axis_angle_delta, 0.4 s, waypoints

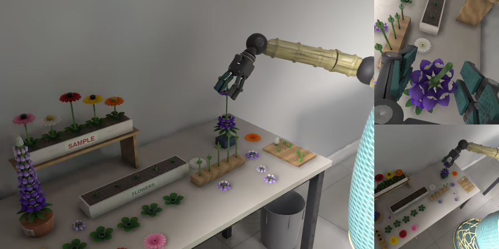R 793 97 247, -7 71 -70, 99 11 0, 64. Camera -431 1015 863, 77 -46 -45, -52 -85 -2

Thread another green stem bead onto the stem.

position: 0.0 0.0 -7.3; rotation: -0.31 0.94 0.16 0.3; gripper: 6.4
